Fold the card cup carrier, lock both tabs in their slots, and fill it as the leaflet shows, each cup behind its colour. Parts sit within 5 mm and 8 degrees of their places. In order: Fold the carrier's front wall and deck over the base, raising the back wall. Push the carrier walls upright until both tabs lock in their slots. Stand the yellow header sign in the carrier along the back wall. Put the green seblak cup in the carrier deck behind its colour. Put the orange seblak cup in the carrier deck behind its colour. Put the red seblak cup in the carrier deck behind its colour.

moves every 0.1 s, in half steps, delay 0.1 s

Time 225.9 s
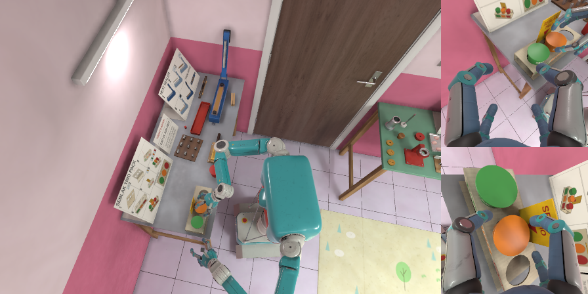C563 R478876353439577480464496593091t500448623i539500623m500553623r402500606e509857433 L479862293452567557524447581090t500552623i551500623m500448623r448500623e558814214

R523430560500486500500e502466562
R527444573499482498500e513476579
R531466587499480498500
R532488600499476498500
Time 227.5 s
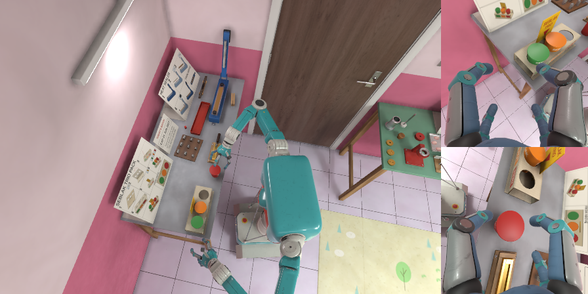C563 R501869417460576449421500561091t500448623i539500623m500553623r402500606e565845500 L479862293452567557524447581090t500552623i551500623m500448623r448500623e558814214

R500500500
R495518494
R488538486
R485544483
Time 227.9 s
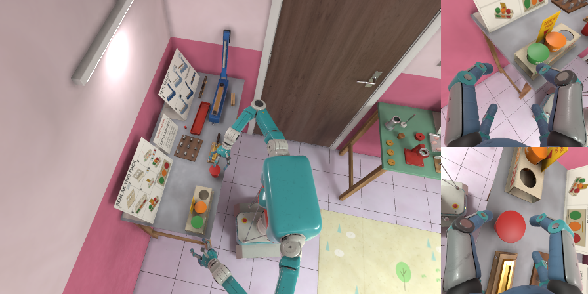C563 R500872416461577450421500561091t500449623i539500623m500553623r402500606e564846500 L480862293452567557524447582090t500552623i551500623m500448623r448500623e558814214

R487542485
R490542485
R492538485
R496524490
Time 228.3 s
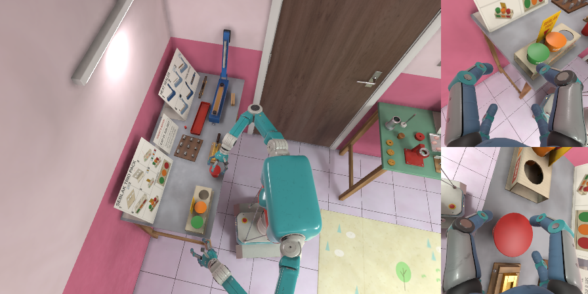C563 R498881413461577450421500561091t500449623i539500623m500553623r402500606e561854497 L480862293452567557524447582090t500552623i551500623m500448623r448500623e558814214

hold
R500500500
hold
Rt500502500m500494500
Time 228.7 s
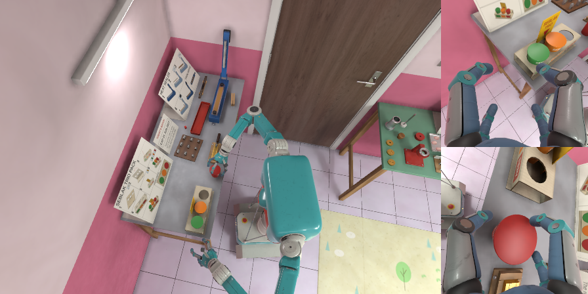C563 R497885412461577450421500562091t500448623i539500623m500553623r402500606e560857496 L480862293452567557524447582090t500552623i551500623m500448623r448500623e558814214

Rt500513500m500492500
Rm500493501
Rt500512500m500495501
Rt500508499m500495501
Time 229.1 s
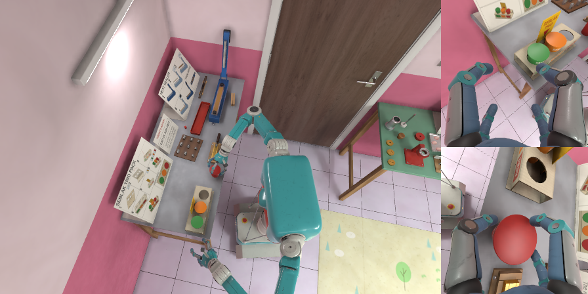C563 R497885412461577450421500562074t500459623i539500623m500546624r402500606e560857496 L480862293452567557524447582090t500552623i551500623m500448623r448500623e558814214

Rm500494501
Rm500494501
Rm500494500
Rm500493500
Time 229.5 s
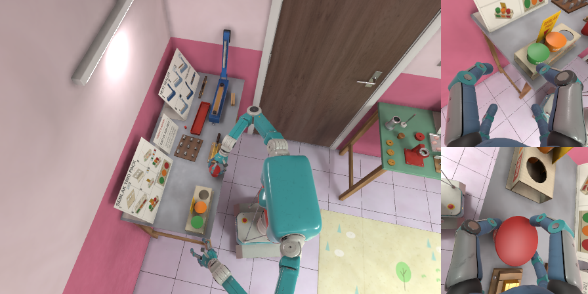C563 R497885412461577450421500562063t500465623i539500623m500541625r402500606e560857496 L480862293452567557524447582090t500552623i551500623m500448623r448500623e558814214

Rt500502499m500492499
Rt500504498
hold
Rt500506498
R502494499t500507499
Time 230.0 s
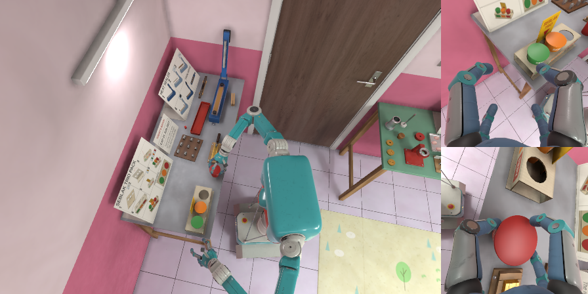C563 R497885412461577450421500562061t500464622i539500623m500538625r402500606e560857496 L480862293452567557524447582090t500552623i551500623m500448623r448500623e558814214

R500470497
R498444494
R491432478
R484432461501498502500
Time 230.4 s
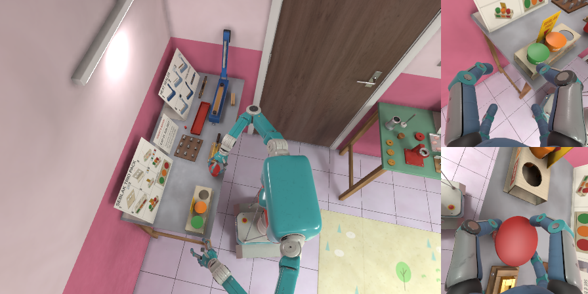C563 R496879411461577450421500562060t500466622i539500623m500540625r402500606e558855496 L480862293452567557524447582090t500552623i551500623m500448623r448500623e558814214

R475448442501496502500
R469464431500496503500
R467480423500496503500
R467488420503496503500
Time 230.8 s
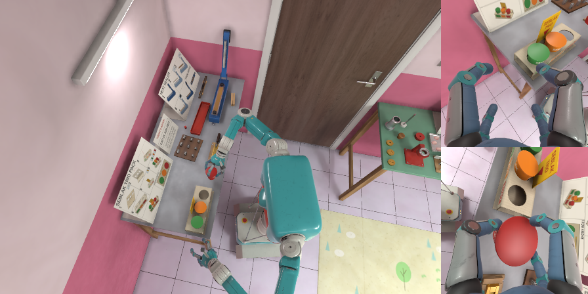C563 R491868400461577449420499560060t500466622i539500623m500540625r402500606e542854487 L479862293452567557524447582090t500552623i551500623m500448623r448500623e558814214

R467494417503496503500
R465496418501496504500
R472504432500496503500
R481512448501496502500
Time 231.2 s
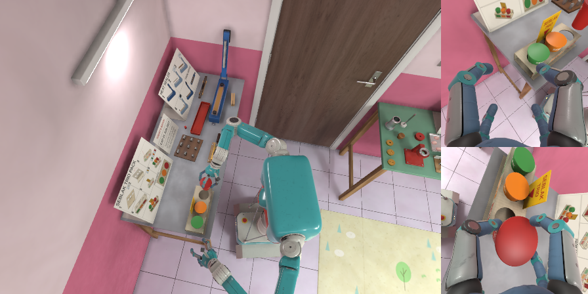C563 R483867382461577449418496557060t500466622i539500623m500540625r402500606e525856471 L479862293452567557524447582090t500552623i551500623m500448623r448500623e558814214

R490510471
hold
R501496502498500501500
R501496502
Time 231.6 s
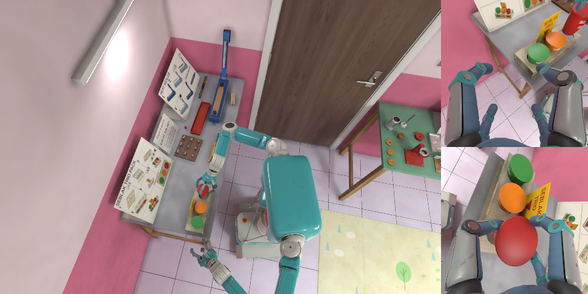C563 R480869374462577449417496556060t500466622i539500623m500540625r402500606e521857465 L479862293452567557524447582090t500552623i551500623m500448623r448500623e558814214

R501500502
R503512497
R505524496
R505534496
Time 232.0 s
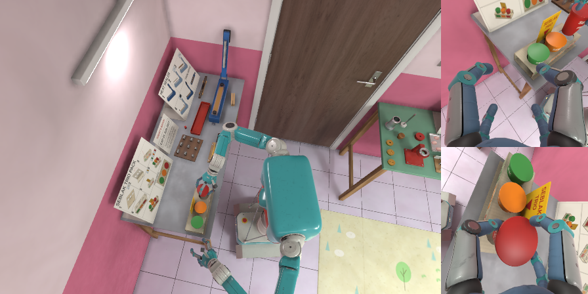C563 R480871374461577449417496556060t500466622i539500623m500540625r402500606e522858465 L479862293452567557524447582090t500552623i551500623m500448623r448500623e558814214

R503538500
R503536500
R503534500
R502528499
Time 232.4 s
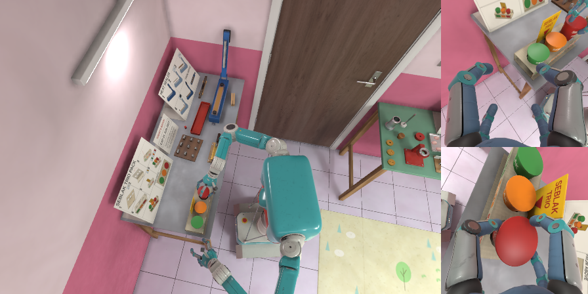C563 R480879374461577449417496556060t500466622i539500623m500540625r402500606e524863465 L479862293452567557524447582090t500552623i551500623m500448623r448500623e558814214

R502522499
R501510502
R501502502
hold
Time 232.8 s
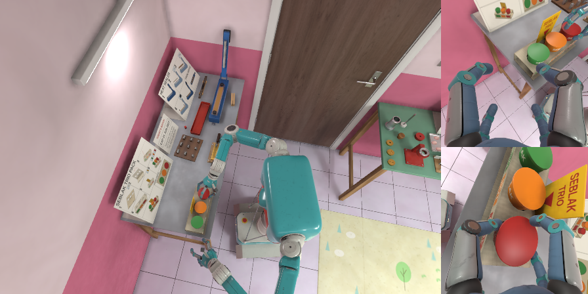C563 R480884374461577449417496556060t500466622i539500623m500540625r402500606e526866466 L479862293452567557524447582090t500552623i551500623m500448623r448500623e558814214

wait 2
Rt500492500m500508500
Rt500487501
Rm500508500
Rt500487500m500509500
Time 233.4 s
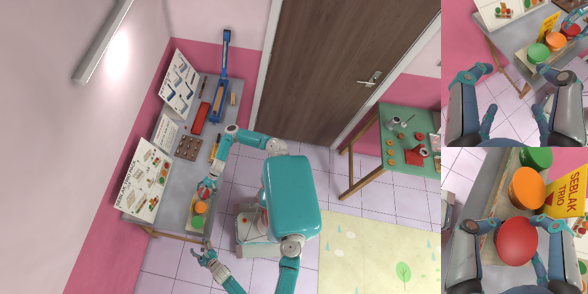C563 R480884374461577449417496556070t500461622i539500623m500544625r402500606e526866466 L480862293452567557524447582090t500552623i551500623m500448623r448500623e558814214

Rt500491500m500506499
Rm500505499
hold
Rm500501499
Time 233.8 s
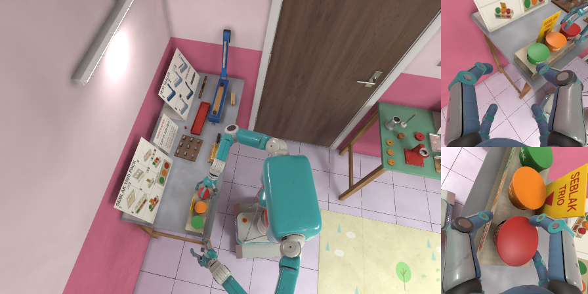C563 R480884374461577449417496556090t500448623i539500623m500551624r402500606e526866466 L480862293452567557524447582090t500552623i551500623m500448623r448500623e558814214

hold
Rt500501500
hold
Rt500502500
R503494500
R505472503
R507450508e488468508
R509438513
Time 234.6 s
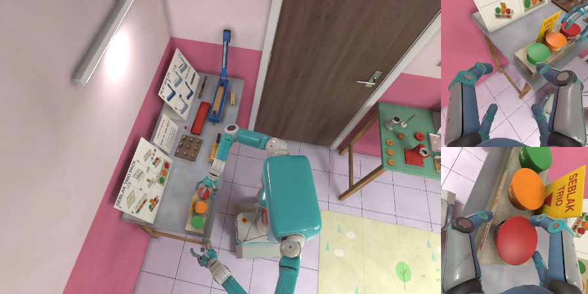C563 R481882374461577449417496556090t500449623i539500623m500552623r402500606e525865466 L479862293452567557524447582090t500552623i551500623m500448623r448500623e558814214

R513436518
R516434521
R520432525
R521432527
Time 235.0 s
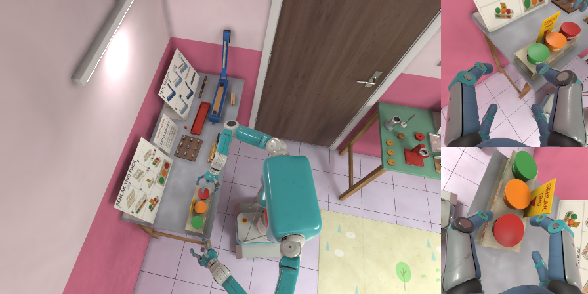C563 R483869378461577449417496556090t500449623i539500623m500552623r402500606e523857469 L480862293452567557524447582090t500552623i551500623m500448623r448500623e558814214

R521434527
R521432527
R518436524
R513460515
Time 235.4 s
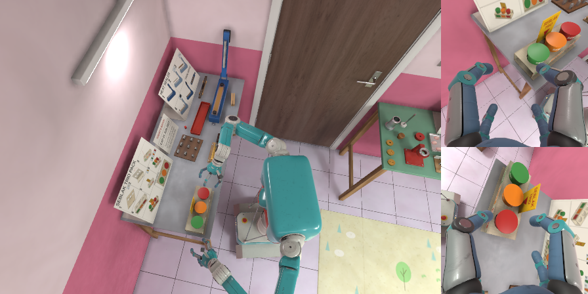C563 R488854384461576448417496556090t500449623i539500623m500552623r402500606e524848473 L479862293452567557524447582090t500552623i551500623m500448623r448500623e558814214

hold
hold
R500498500
hold
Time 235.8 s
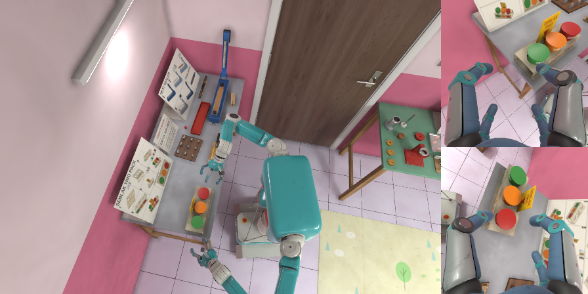C563 R489850386461577448417496556090t500449623i539500623m500552623r402500606e524845474 L479862293452567557524447582090t500552623i551500623m500448623r448500623e558814214

hold
hold
hold
hold
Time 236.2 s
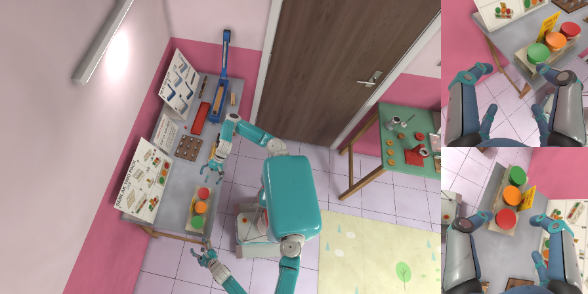C563 R489850386461577448417496556090t500449623i539500623m500552623r402500606e524845474 L480862293452567557524447582090t500552623i551500623m500448623r448500623e558814214

hold
hold
hold
hold
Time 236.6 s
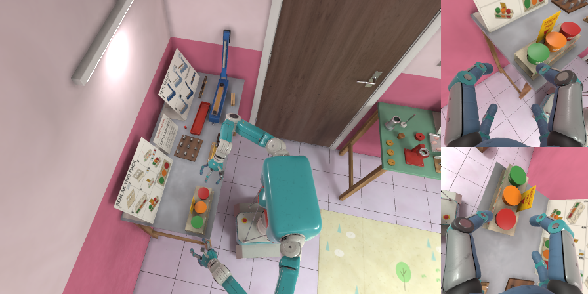C563 R489850386461577448417496556090t500449623i539500623m500552623r402500606e524845474 L480862293452567557524447582090t500552623i551500623m500448623r448500623e558814214

done
